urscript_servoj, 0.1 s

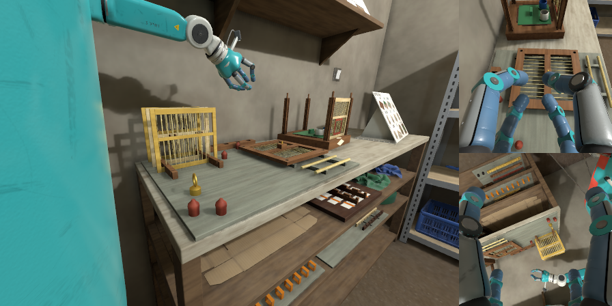R joints 78 80 -46 112 137 -80 -61, 367 -203 296, -15 62 -77, -39 68 62, 126, tips 0 -73 123, 72 0 123, 0 72 123, -72 0 123. L joints 109 109 -110 101 -97 28 -19, 547 569 274, 85 5 -52, 40 -69 60, 26, tips 0 19 123, 20 0 123, 0 -20 124, -20 0 123. Torso joints 378. Base. Head 55 16. Camera 130 77 216, 55 79 -28, 82 -57 0
servoj([1.3606, 1.3984, -0.8104, 1.9564, 2.3880, -1.4039, -1.0605]) # right
rq_move(0) # right
set_thumb([0.000, -0.073, 0.123]) # right
set_index([0.072, 0.000, 0.123]) # right
set_middle([0.000, 0.072, 0.123]) # right
set_ring([-0.072, 0.000, 0.123]) # right
servoj([1.9084, 1.8960, -1.9195, 1.7584, -1.6949, 0.4834, -0.3250]) # left
rq_move(202) # left
set_thumb([0.000, 0.019, 0.123]) # left
set_index([0.020, 0.000, 0.123]) # left
set_middle([0.000, -0.020, 0.124]) # left
set_ring([-0.020, 0.000, 0.123]) # left
set_torso([0.378])
set_base([0.000, 0.000, 0.0000])
set_head([0.9604, 0.2808])

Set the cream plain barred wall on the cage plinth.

servoj([1.3610, 1.3950, -0.8122, 1.9515, 2.3866, -1.4060, -1.0619]) # right
servoj([1.9072, 1.8913, -1.9204, 1.7539, -1.6928, 0.4824, -0.3257]) # left
set_thumb([0.000, 0.020, 0.123]) # left
set_base([-0.032, 0.000, -0.0002])
